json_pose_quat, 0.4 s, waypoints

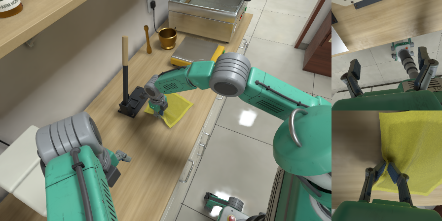R 628 -233 13, -1 -4 -100, -17 -98 4, 6. L 495 191 348, 0 0 -100, 0 -100 0, 116. Base. Camera 291 241 828, 32 -50 -80, -87 -48 -4
{"right": {"position": [0.628, -0.233, 0.013], "rotation": [0.018, 0.996, -0.085, -0.002], "gripper": 0.006}, "left": {"position": [0.495, 0.191, 0.348], "rotation": [0.000, 1.000, 0.000, 0.000], "gripper": 0.116}, "base": [0.000, 0.000, 0.000]}

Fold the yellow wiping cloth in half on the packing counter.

{"right": {"position": [0.624, -0.249, 0.044], "rotation": [-0.025, 0.996, -0.084, 0.000], "gripper": 0.005}, "left": {"position": [0.496, 0.190, 0.348], "rotation": [0.000, 1.000, 0.000, -0.001]}}
